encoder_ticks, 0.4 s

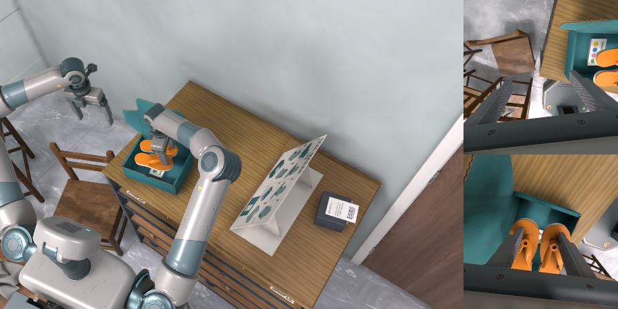R joints 122 6 -117 89 -58 70 -31, 600 39 166, 5 1 -100, -98 -19 -5, 66. L joints 122 50 -101 97 -68 101 -122, 581 326 268, 0 0 -100, 19 -98 0, 110. Torso joints 646. Base. Camera -100 -523 1544, 49 21 -85, 39 -92 0
3437,2121,720,3061,1383,2844,1697,66,3433,2613,898,3151,1269,3192,659,110,646,0,0,2048

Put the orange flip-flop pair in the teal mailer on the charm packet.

3394,2077,670,3051,1353,2774,1825,56,3432,2612,898,3150,1269,3192,660,110,646,0,0,2048
